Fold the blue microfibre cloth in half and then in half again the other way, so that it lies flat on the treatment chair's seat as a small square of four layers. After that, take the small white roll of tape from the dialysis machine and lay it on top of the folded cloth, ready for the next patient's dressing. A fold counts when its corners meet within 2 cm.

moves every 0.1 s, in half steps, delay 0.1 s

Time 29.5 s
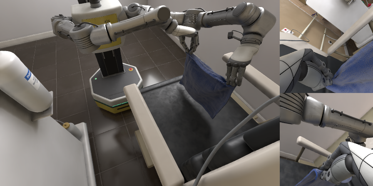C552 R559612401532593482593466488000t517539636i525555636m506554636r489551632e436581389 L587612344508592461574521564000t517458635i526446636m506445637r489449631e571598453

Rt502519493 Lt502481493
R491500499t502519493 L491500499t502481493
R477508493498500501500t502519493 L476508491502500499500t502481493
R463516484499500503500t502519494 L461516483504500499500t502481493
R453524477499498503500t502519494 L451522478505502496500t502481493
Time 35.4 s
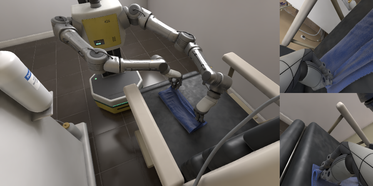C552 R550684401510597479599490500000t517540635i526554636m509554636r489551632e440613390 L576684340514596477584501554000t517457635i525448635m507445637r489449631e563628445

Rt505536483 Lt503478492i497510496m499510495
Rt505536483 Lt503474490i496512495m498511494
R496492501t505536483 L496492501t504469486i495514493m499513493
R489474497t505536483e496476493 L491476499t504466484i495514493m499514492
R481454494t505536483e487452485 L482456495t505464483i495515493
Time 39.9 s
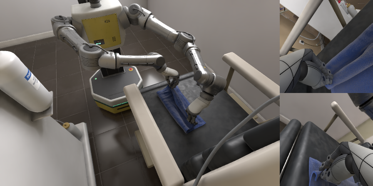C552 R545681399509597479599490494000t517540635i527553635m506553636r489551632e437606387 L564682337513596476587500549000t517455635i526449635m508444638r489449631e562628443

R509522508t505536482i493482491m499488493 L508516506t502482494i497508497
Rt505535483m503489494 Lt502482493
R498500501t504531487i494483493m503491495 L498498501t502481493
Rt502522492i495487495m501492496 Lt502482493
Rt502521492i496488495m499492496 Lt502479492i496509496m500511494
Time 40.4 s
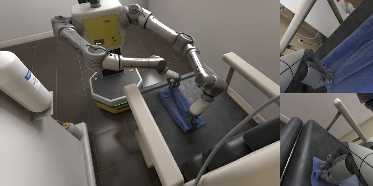C552 R547684400509597479599489494000t517541635i526555636m506553636r489551632e439608388 L566684337513596476587500549000t517456635i526449635m506444638r489449631e561629443

Rt502521492i497487495 Lt502482493i497508497m500510495
Rt502518494i498489496m500494497r500501500 Lt502483494i497507497m500509495r500499500
Rt500507496i499500499m500503498r500508501 Lt500495497i500496501m499499497r499491501
Rt498492499i501515501m500517500r500520501 Lt497514500i501483502m500486499r499478501
Rt497483499i501523500m500521500r500524501 Lt497519500i500475501m499482499r500475500
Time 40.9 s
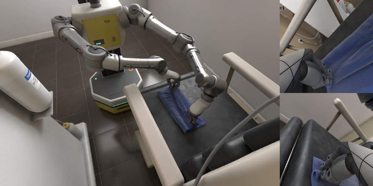C552 R547684400509597479599489494000t517540635i526555636m506556636r489555632e439608388 L566684337513596476587500549000t518455635i526446636m507442637r489444632e561629443

Rt497481499i500522499m500518499r500516500 Lt496524500i500474501m500484499r500483500
Rt498488500i498515499m500513499r500508499 Lt498514499i498480497m500487498r501491499
Ri498505499m500506499r500505499 Li498487497m500493499r500496499
Li498492497
Li500499500
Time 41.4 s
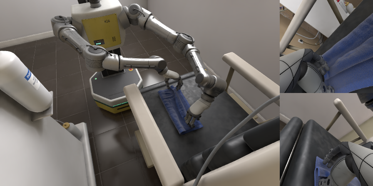C552 R547684400509597479599489494040t514522634i525579635m507579635r489577632e439608388 L566684337513596476587500549044t514478634i524415634m507420635r489421631e561629443

Li501505501
Li501507502
hold
hold
hold
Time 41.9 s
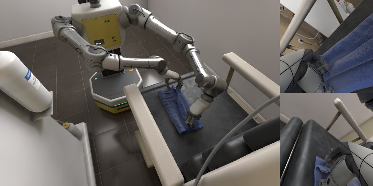C552 R547684400509597479599489494040t514522634i525579635m507579635r489579632e439608388 L566684337513596476587500549043t514479634i525420635m507420635r489420631e561629443

R501498502499500498500 L503498503
R511496507498498494500 L516498510
R520496510498498488500e506522506 L530500515
R527496512499496484500e506524506 L538500519e503490495
R530496514498496482500 L540500521
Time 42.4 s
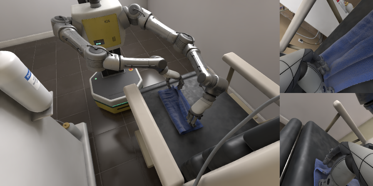C552 R550684401515596478599484495040t514522634i525579635m507579635r489579632e440611389 L570685339513596476587500549042t514479634i525420635m507420635r489420631e562629444

R530494514498496482500 L542496520
R528496514498496482500 L540500521
R527496512498496482500 L540498519
R525494513498496482500 L538498519
R523494513498498482500 L538498519
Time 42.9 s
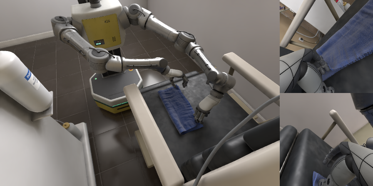C552 R559683404531593478595468499040t514522634i525579635m507579635r489579632e441615391 L582685344513596476587501549042t514479634i525420635m507420635r489420631e563626444

R523490512498498482500 L535492518
R520478510498496486500 L530480515
R515464508499498490500 L523464512
R506452506 L511452507
R501448504 L504448505
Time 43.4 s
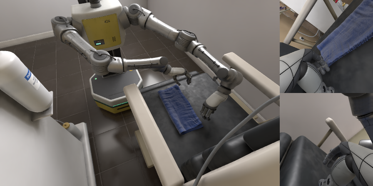C552 R565678407542588478590457501040t514522634i525579635m507579635r489579632e441617392 L590681347513596475587500549042t514479634i525420635m507420635r489420631e563622443

R498452501 L499452504
R498462501 L499462504
R498478501 L499478503
hold
hold
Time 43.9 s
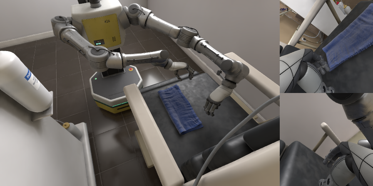C552 R565669407542588478590457501040t514522634i525579635m507579635r489579632e442611391 L591672347513596476587500549042t514479634i525420635m507420635r489420631e564619444

hold
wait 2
L495498504
hold
hold
R487478500501506496500 L492496501503494501500
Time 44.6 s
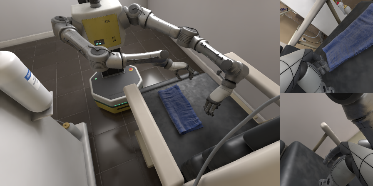C552 R565669407542588478590457501040t514522634i525579635m507579635r489579632e441611391 L591672347513596476587500549042t514479634i525420635m507420635r489420631e565620445

R479454499501512491500e482498483 L487496498503488501500
R465426497504522486500e472480473 L481496494503480503500
R458408495505528482500 L477494488501474504500e509506516
R452402495504532480500 L475496487502470506500e510504511
R449400493506532479500 L472496486502468508500
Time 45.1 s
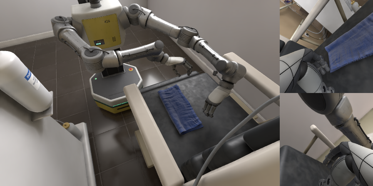C552 R558653405548584473584447485040t514522634i525579635m507579635r489579632e434608384 L587672345514597480578501562042t514479634i525420635m507420635r489420631e567620449

R446406494506534479500e479472481 L472498486504468507500
R445412493504534480500e491430492 L472496486504468505500
R441418494505534482500e494396500 L472496486504468505500
R439422494505534482500e497386509 L473496488502468506500
R437428493506534481500e497386518 L474496485502468506500
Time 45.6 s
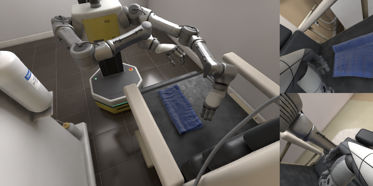C552 R544630403553576463564435460040t514522634i525579635m507579635r489579632e430590382 L580672342513598489557502582042t514479634i525420635m507420635r489420631e569621451

R434434492506534481500e498388526 L474496485504468505500
R430440491505534482500e498394532 L474496485504468505500
R430444491505536482500e497402537 L472498486504468505500
R428448492505536482500e498414539 L474496485504468507500
R425452490505536482500e496422539 L474496485504468507500
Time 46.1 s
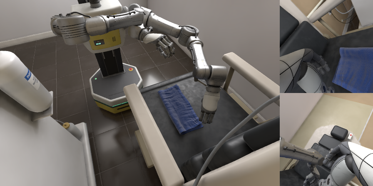C552 R527614400554568451537428441040t514522634i525579635m507579635r489579632e428563390 L574672338510599496530501595042t514479634i525420635m507420635r489420631e568621450

R424460491505534482500e494426540 L474496485504466505500
R424462491506534481500e495430542 L472498486504466505500
R421468490506536481500e495436542 L475498487504468505500
R419472490505536482500e493442542 L474498485504468505500
R421478490505534484500e492448540 L474500485504468505500
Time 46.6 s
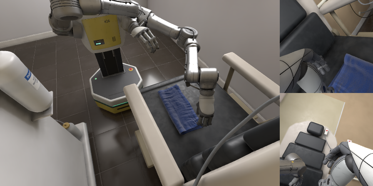C552 R508604397550562439504428431040t514522634i525579635m507579635r489579632e426546400 L568672334505600502501498600042t514479634i525420635m507420635r489420631e565622446

R428482492506530486500e491452539 L475504487504470505500
R439488492505524488500e495460535 L477514487504472505500
R452492495503520491500e497470530 L477526488501476504500
R465494497502516493500e499478523 L482530489501480502500
R476496497501512496500e499486517 L487528494503486501500
